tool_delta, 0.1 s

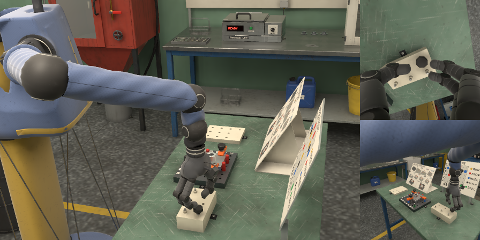R 8 845 1199, -1 100 0, -72 -1 -69, 40, tips 0 -32 159, 15 31 160, -15 30 160. Base. Camera 945, -3 42 91, 100 6 0

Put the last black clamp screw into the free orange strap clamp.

R504503513500501494500t500500500i500500500m500500500 B500500500
